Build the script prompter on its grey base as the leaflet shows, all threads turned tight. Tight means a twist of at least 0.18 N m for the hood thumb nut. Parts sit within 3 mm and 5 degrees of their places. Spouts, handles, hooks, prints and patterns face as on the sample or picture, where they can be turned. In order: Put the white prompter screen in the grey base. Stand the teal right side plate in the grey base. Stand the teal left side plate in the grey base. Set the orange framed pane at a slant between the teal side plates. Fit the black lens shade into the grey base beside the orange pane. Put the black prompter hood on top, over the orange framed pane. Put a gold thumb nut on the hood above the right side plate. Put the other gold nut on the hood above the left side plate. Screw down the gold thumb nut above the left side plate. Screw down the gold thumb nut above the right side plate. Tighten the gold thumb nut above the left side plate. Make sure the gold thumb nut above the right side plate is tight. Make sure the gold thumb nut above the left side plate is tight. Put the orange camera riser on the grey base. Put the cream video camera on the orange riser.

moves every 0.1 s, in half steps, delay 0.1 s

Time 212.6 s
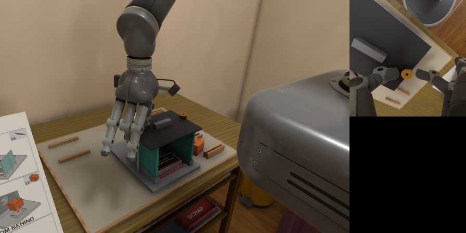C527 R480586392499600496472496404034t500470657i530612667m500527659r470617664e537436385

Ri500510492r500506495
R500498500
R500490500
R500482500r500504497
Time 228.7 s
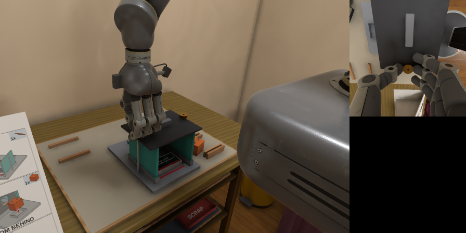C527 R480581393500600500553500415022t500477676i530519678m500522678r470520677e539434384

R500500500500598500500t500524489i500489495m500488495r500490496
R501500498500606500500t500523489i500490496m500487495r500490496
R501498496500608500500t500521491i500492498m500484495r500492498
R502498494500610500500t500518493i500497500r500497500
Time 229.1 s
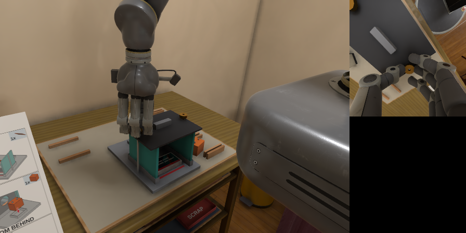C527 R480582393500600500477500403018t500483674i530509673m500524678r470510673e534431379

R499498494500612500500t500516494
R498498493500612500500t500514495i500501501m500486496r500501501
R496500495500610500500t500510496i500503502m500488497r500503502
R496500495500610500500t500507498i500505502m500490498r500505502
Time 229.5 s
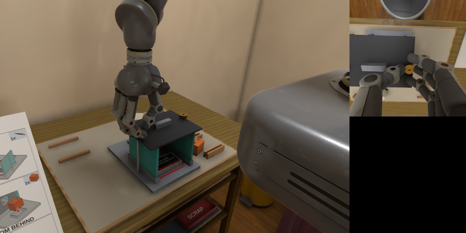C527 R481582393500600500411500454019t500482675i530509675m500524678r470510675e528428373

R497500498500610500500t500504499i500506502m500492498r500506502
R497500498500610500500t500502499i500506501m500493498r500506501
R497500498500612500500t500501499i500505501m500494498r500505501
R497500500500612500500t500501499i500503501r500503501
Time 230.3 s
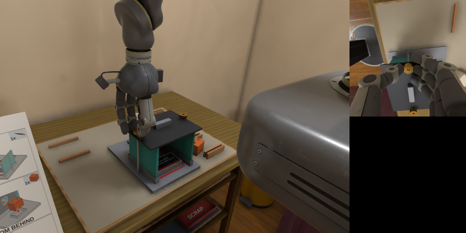C527 R480581392500600500467500594019t500480675i530514677m500522678r470516677e515426360

R499500502501612498500t500509497m500491497r500498499
R499502502500610500500t500507498i500501501m500492498r500501501
R500502503500610500500t500506499m500493498
R502500501500610500500t500504499i500502501r500502501
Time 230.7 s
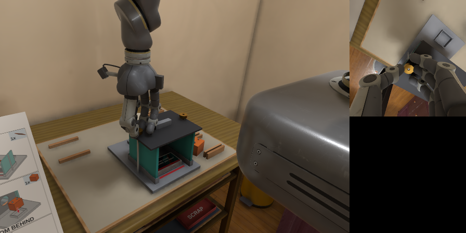C527 R480582392500600500550500587019t500480676i530513677m500522678r470515677e508426352

R500500500500610500500t500504499i500502500m500494498r500502500
R502502501500610500500t500503499i500503500m500495498r500503500
R502502501501610498500t500501500m500495499r500503501
R500502500501610498500i500502501
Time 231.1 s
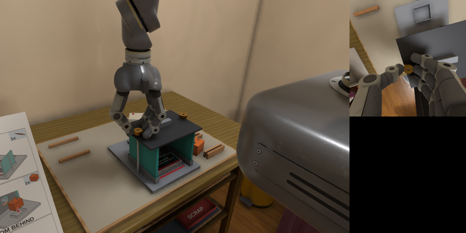C527 R480581392500600500598500519020t500478676i530516677m500522678r470517677e501429344

R500502500500610500500t500505498i500500501m500494498r500499500
R502502501500610500500t500506498i500499500e468518466
R502502501500610500500t500505498
R501502498500610500500
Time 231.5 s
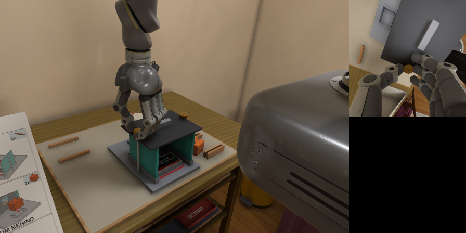C527 R480582393499600500579500438020t500479676i530516677m500522678r470517677e493433336

R501500498498610499500t500504499
R501502498498598499500t500505499
R501502498500582500500t500506498i500499500m500493498
R501500498500552500500
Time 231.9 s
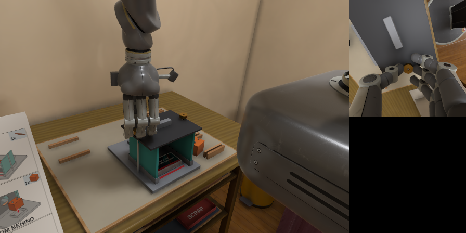C527 R480582393500600500522500403020t500479676i530516677m500522678r470517677e487438329

R500500500500520500500t500505498
Rt500505499m500494499
Rt500504499i500501500
Rt500503499m500495498
Rt500502499m500498499
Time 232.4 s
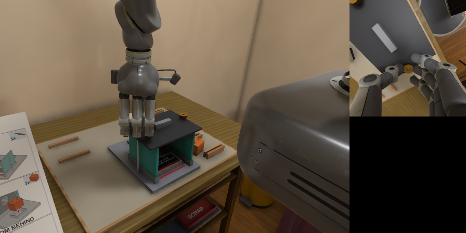C527 R480582393500600500506500400020t500479676i530515677m500522679r470517677e485440326

Rt500500499m500501500
Rt500498500i500501500m500502500r500502500
Rt500497500i500503500m500503500r500504500
Rt500496500i500504500m500504500r500505500
Rt500496500i500504500m500503500r500504500
Ri500506500m500500499r500504500
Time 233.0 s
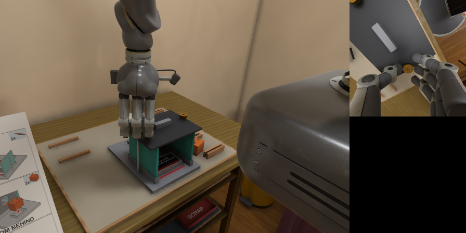C527 R480582393500600500507500400029t500475676i530519677m500527679r470521677e485440326

Rm500499500r500503501
R500498500500478500500i500504501
R500496500500448500500m500499500
R500494500500420500500r500501500
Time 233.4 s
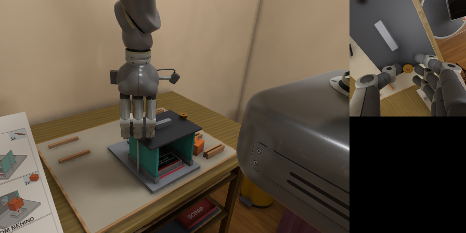C527 R480581393500600500526500403029t500473676i530525678m500526678r470524678e487438328

R500496500500400500500
R500498500500390500500e537470543
R500498500500390500500
R500498500500390500500
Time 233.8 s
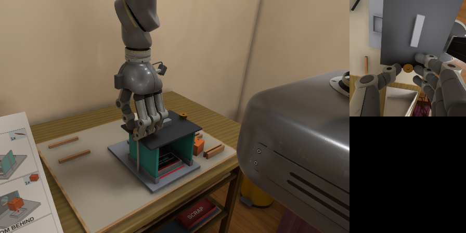C527 R480581393500600500582500443029t500473676i530525678m500525678r470525678e493433335

R500500497500390500500
R500500497500390500500
R501500498500390500500
R500500500500390500500
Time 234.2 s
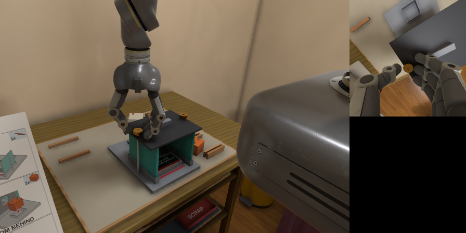C527 R480581392500600500594500535029t500473676i530525678m500525678r470525678e502428345

R501500498500390500500
R501500498500390500500
R503498500500390500500
R503500500498390499500
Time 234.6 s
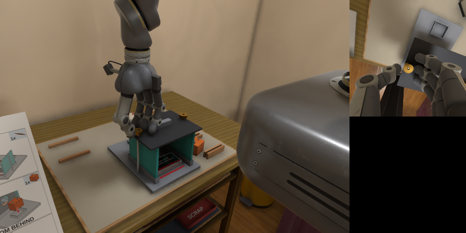C527 R480581392500600501545499589029t500473676i530525678m500525678r470525678e507426350

R502500501498390499500
R500500500499390502500
R500500500499390502500
R503500500500390500500
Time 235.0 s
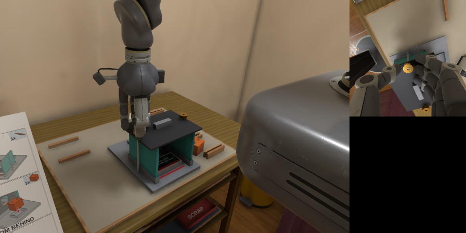C527 R480581392500600500462500592029t500473676i530525678m500525678r470525678e514425358

R502500501500390500500
R502500501500390500500
R502500501500390500500
R502500501498390499500
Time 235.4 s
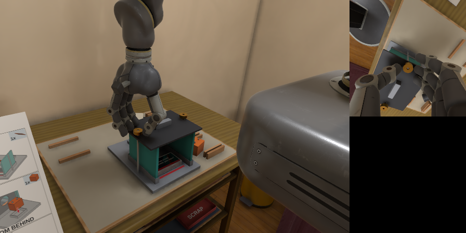C527 R480581392500600500402500521029t500473676i530525678m500525678r470525678e522426366

R502500501500390500500
R500500500500390500500
R500500500500390500500
R499500502500390500500
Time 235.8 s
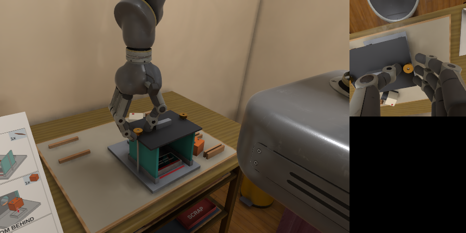C527 R480581392500600500420500440029t500473676i530525678m500525678r470525678e529427373

R499500502500390500500
R499500502500390500500
R499502502500390500500
R500504500500392500500
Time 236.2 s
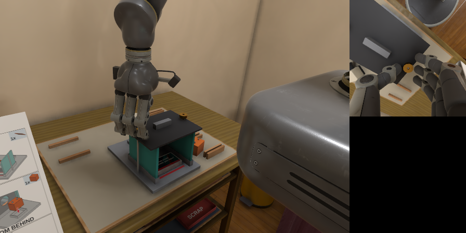C527 R480581393500600500493500400029t500473676i530525678m500525678r470525678e535431380

R498504499500394500500
R498502499500404500500
R498502499500418500500
R500502500500446500500
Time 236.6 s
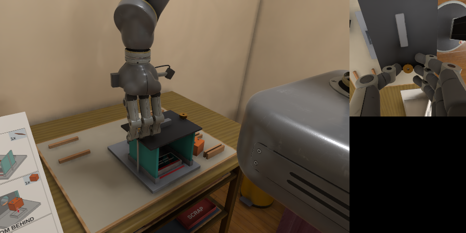C527 R480581393500600500562500421029t500473676i530525678m500525678r470525678e539434384

R500502500500478500500
hold
hold
Rt500501500i500499500m500499500r500499500
Rt500505500i500495500m500495500r500495500
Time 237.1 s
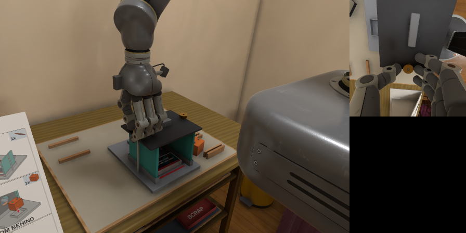C527 R480582393500600500569500428029t500473676i530525678m500525678r470525678e540434385

R500500500500506500500m500495500
R500500500500530500500t500505500i500495500m500495500r500495500
R502498501500560500500t500505498i500498499m500497499r500498499
R502500501500584500500t500512495i500495498m500493497r500495498e487490488
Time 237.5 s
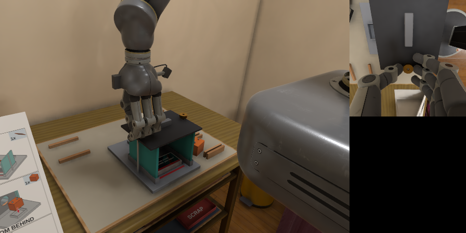C527 R480582393500600500550500413022t500477676i530519678m500523679r470519678e538433383

R501500498500600500500t500519492i500492497m500489496r500492497
R503498500500608500500t500517493r500494498
R502498497500610500500t500517493i500493498m500486496r500494498
R501498496500610500500t500515494i500496499r500497499
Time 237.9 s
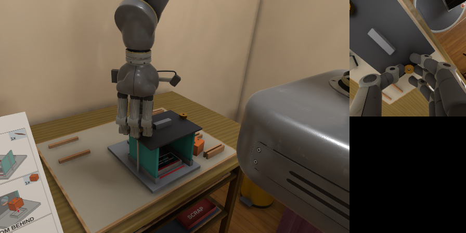C527 R480582393500600500472500404019t500481674i530512675m500523678r470512675e534431379

R501498496500610500500t500513495i500499500r500499500
R499498494500610500500t500511496i500501501m500488497r500501501
R498498496500610500500t500508497i500503501m500489497r500502501
R498498496500610500500t500507498i500503501m500491497r500503501
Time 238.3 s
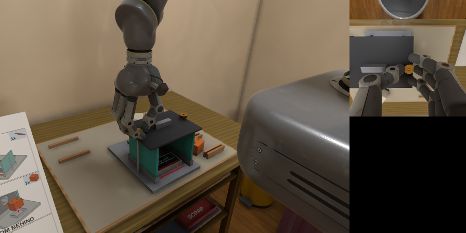C527 R481582393500600500410500457019t500481675i530511675m500523679r470512675e527428373

R498498496500612500500t500505498i500504501r500503501
R497500498500612500500t500504499m500492498r500503501
R498500499500610500500t500504499i500503501m500493498r500503501
R498498499500610500500m500492498
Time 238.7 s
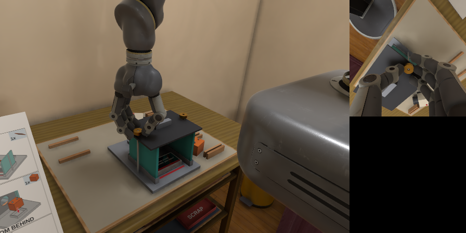C527 R480582392500600500409500541020t500479676i530515676m500523679r470515676e521426366

R498500499500610500500t500505498
R498500499500610500500
R498498499500610500500
R500500500500610500500
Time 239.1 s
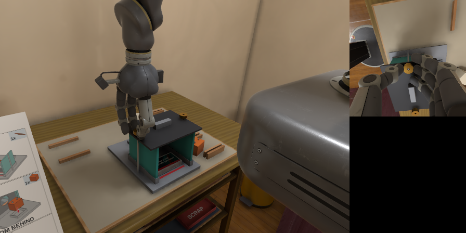C527 R480582392500600500471500596020t500479676i530516677m500523679r470516677e514426359

R500500500500610500500t500506498i500499500r500499500
R500500500500610500500
R500500500500610500500
R499498502500610500500
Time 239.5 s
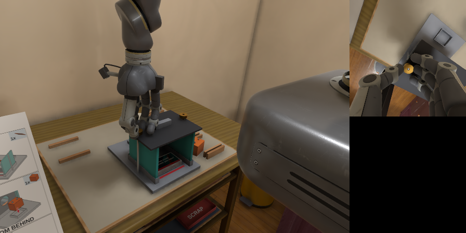C527 R480582392500600500544500590020t500479676i530515677m500522679r470516677e509426354

R499498502500610500500
R500500500500610500500t500505498i500501500r500501500
R502500501500610500500
R502500501500610497500t500504499e469514464
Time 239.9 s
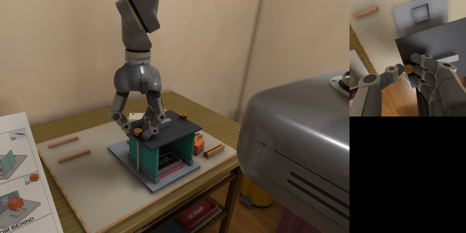C527 R480582392499600500599501516020t500479676i530515677m500522679r470516677e500429344

R502500501500610497500t500505498
R502500501500610500500t500507498i500499500r500499500
R500498500500610500500
R503498500500610500500m500492498
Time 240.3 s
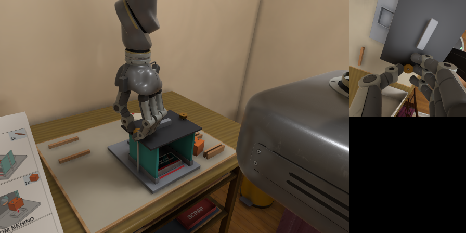C527 R480582393500600499577500436020t500479676i530515677m500522679r470516677e493433336

R503500500501608498500
R501500498501594498500t500505498i500501500m500493498r500501500
R501500498500576500500t500504499m500494498
R500500500500546500500t500503499i500502501r500502501
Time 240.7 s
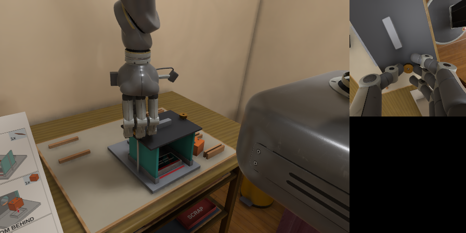C527 R480582393500600500515500401020t500479676i530515677m500522679r470516677e486439327

hold
R500498500
hold
Rt500503499m500496499
Rt500501500m500498500
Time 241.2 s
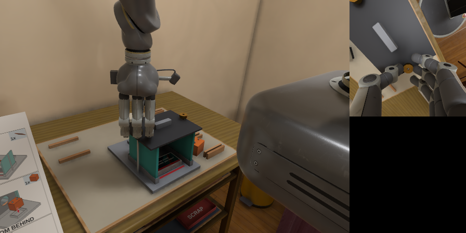C527 R480582393500600500508500400023t500477676i530517678m500523679r470517678e486440326

Rt500499500m500501500
Rt500498500i500502500m500502500r500502500
Rt500497500i500504500m500503500r500504500
Rt500496500i500505500m500504500r500505500
Ri500506500m500502499r500505500
Rm500500499r500504500
Ri500503500m500499499
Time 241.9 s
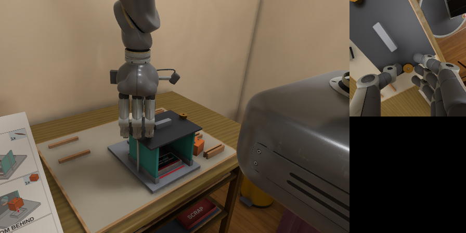C527 R480582393500600500508500400030t500474676i530523678m500526679r470523678e486439326

hold
R501498498500498500500
R500480500500474500500
R500460500500444500500
